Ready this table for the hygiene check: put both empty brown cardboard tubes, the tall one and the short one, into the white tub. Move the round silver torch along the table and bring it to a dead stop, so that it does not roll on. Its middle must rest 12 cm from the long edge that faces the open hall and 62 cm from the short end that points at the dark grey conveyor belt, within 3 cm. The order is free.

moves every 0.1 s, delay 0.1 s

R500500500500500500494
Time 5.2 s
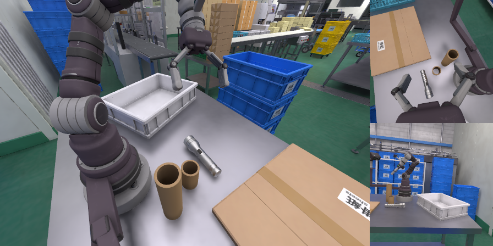C540 R510528312518577438412484455092e459500333

R500503500500501500500
R500508500500503499500
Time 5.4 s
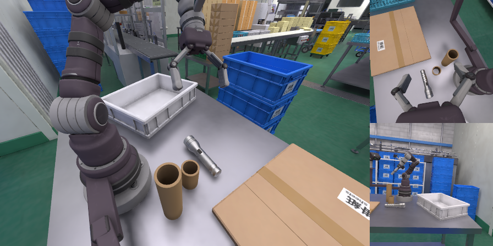C540 R510528312518577438412484455092e459500333

R500517500500508499500
R499526500501513498500
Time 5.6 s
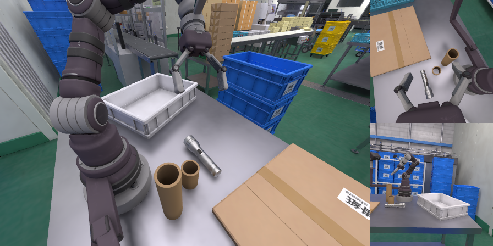C540 R510530312517577438411484457086e459500334

R498532500501517497500
R497536501501521496500
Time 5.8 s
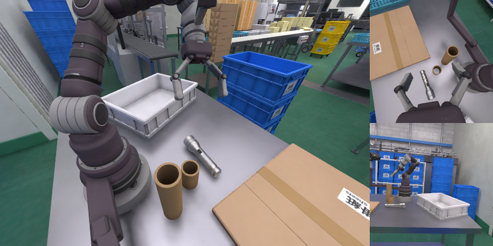C540 R509534312513577437408485463086e460501335

R497537501500523495500
R497537502500524495500
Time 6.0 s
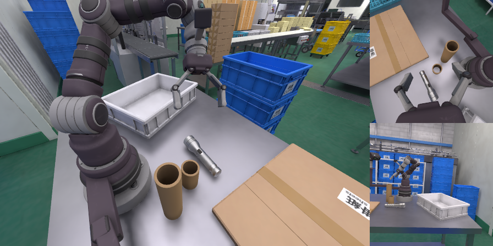C540 R509540312507577436404488474086e461503337

R496537502500524495500
R496538502501523495500
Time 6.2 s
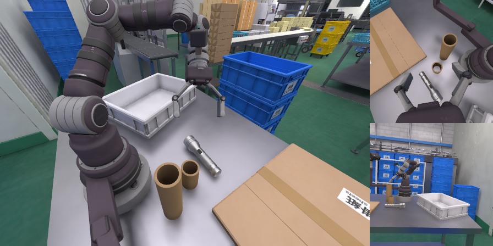C540 R509546313501576435401491488086e463504338

R496539502500522494500
R496540501500520494500
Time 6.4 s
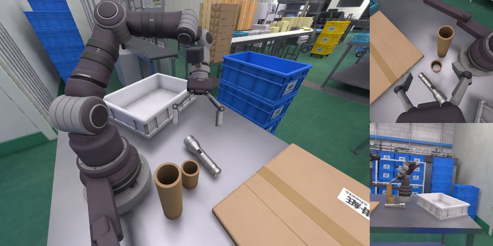C540 R508552313495577436400493500086e466505338

R496539500499518495500
R497536500499514496500
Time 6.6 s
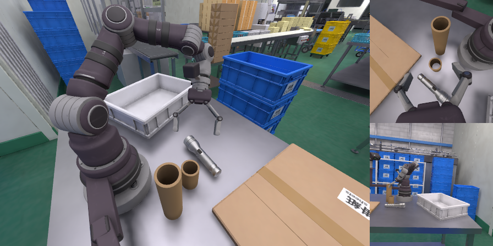C540 R507559313490577436401497512086e468507338

R498529500500510498500
R498522500500506498500
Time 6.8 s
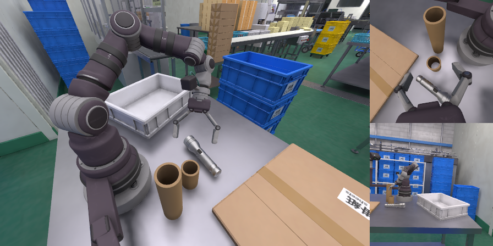C540 R507565313486576437402499520086e471509339

R499513500
hold
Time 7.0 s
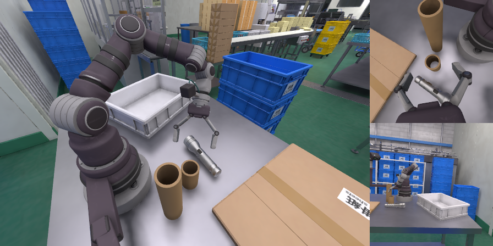C540 R507568313485576437403500523086e472511339

R500502500
hold
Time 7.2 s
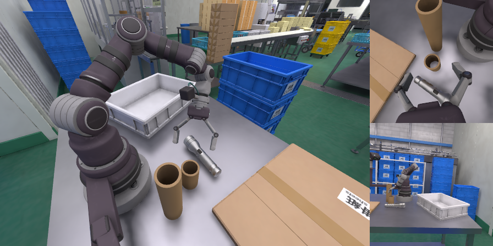C540 R506569313485576437403500524086e473511339

hold
R499506497
R498513493
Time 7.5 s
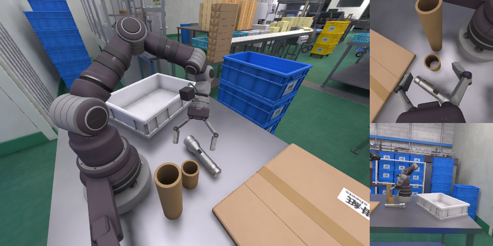C540 R506569313485577437403500524086e473511339

R496524486
R495533482500500500490
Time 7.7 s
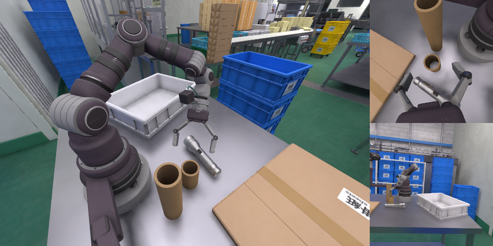C540 R506571312485576437403500524086e473512340

R494535480
R495532482
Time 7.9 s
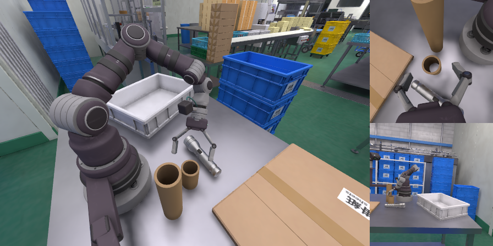C540 R505577309485576437403500524086e473514341

R496523486
R498516491
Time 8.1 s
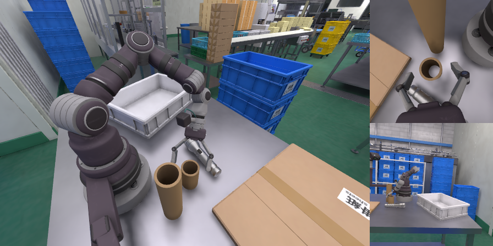C540 R504582306485576437403500524079e475518342

hold
R500504498
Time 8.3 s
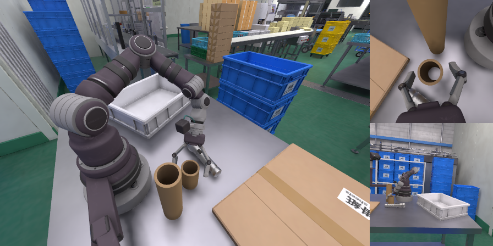C540 R504585304485576437403500524076e476520343

hold
hold
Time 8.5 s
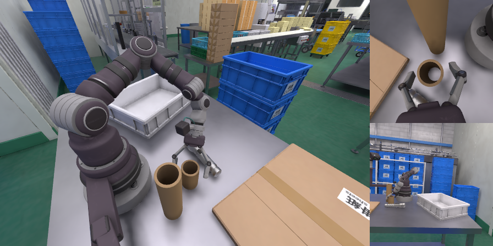C540 R504585304485576437403500524076e476520343

hold
R500500500500500500460
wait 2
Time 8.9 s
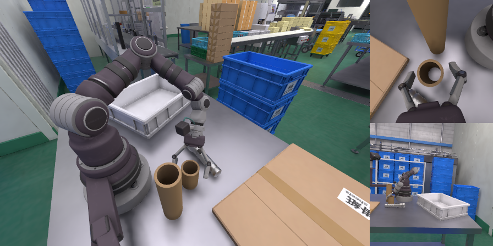C540 R504585304485576437403500524076e476520343

hold
hold
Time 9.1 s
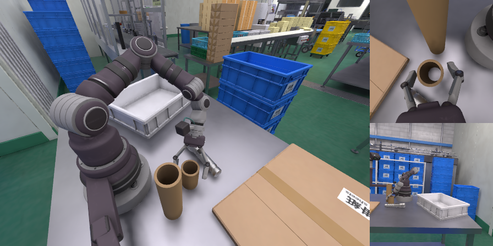C540 R504585304485576437403500524066e476520343

hold
hold
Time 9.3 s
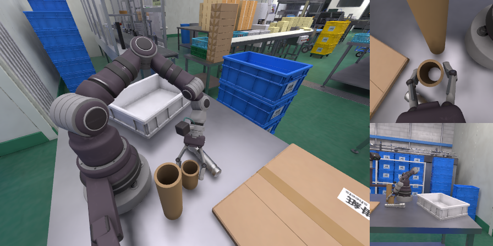C540 R504585304485576437403500524049e476520343

hold
hold
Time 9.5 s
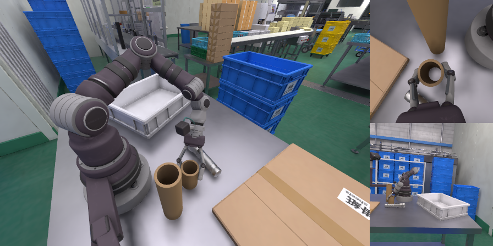C540 R504585304485576437403500524048e476520343

hold
hold
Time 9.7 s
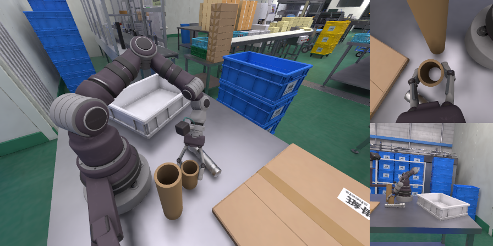C540 R504585304485576437403500524047e476520343

hold
R499494500
R498487502500501500500
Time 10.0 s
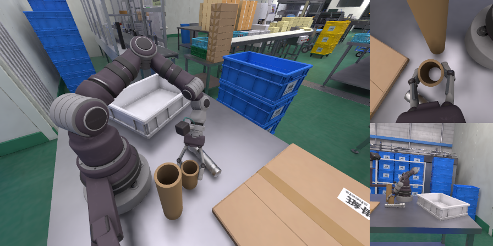C540 R504585304485576437403500524047e476520343

R493476509500503500500
R486468519500506500500
